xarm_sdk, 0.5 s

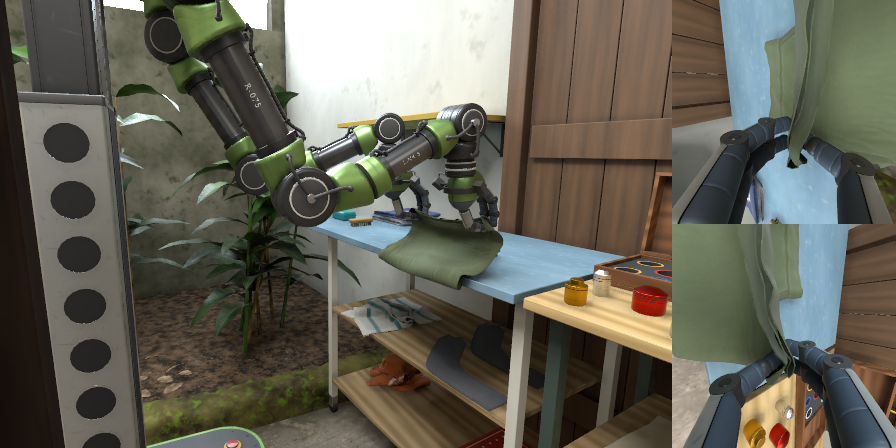R 665 -239 916, 68 16 -72, 70 16 70, 0, tips 0 -9 146, 12 6 147, -12 8 148. L 641 -34 916, 70 1 -72, -72 -1 -70, 0, tips 0 17 143, 12 0 145, -12 1 146. Base. Camera 11 -909 1073, 40 90 -18, 92 -40 0
right.set_servo_cartesian([664.8, -238.8, 915.9, 135.7, -0.1, 102.8])
right.set_gripper_position(0)
right.move_thumb(0.0, -8.9, 146.2)
right.move_index(11.5, 6.2, 147.3)
right.move_middle(-11.5, 7.8, 147.7)
left.set_servo_cartesian([641.4, -33.7, 916.1, -135.8, 0.1, -89.2])
left.set_gripper_position(0)
left.move_thumb(0.0, 17.4, 143.3)
left.move_index(11.5, 0.1, 144.9)
left.move_middle(-11.5, 1.2, 146.0)
base.move(0.0, 0.0, 0.0)

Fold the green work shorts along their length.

right.set_servo_cartesian([612.1, -245.8, 958.4, 121.9, -0.2, 102.2])
right.move_thumb(0.0, 19.0, 129.2)
right.move_index(11.5, -15.5, 135.6)
right.move_middle(-11.5, -15.6, 135.6)
left.set_servo_cartesian([590.3, -40.3, 962.2, -121.9, 0.0, -90.3])
left.move_thumb(0.0, -2.6, 134.3)
left.move_index(11.5, 14.7, 136.5)
left.move_middle(-11.5, 19.5, 135.5)
base.move(0.2, 0.0, 0.0)
